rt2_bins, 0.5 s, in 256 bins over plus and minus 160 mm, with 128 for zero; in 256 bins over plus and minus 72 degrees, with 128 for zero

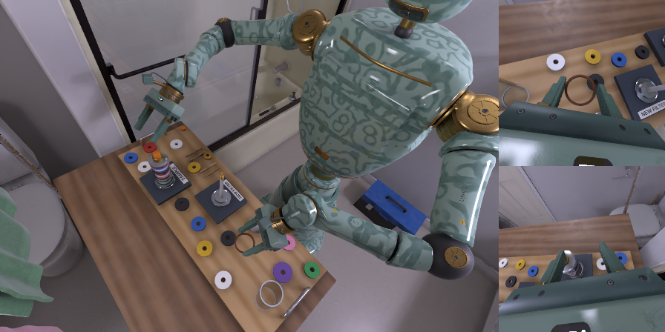R 583 -363 1055, 79 13 -60, 15 -99 0, 62. L 537 48 932, 59 -32 -75, -50 -87 -2, 58. Base. Camera 734 177 1597, -46 -38 -80, -74 67 11

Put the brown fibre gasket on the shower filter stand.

0 74 96 63 125 148 128 111 106 65 192 128 128 128 137 128 128 128
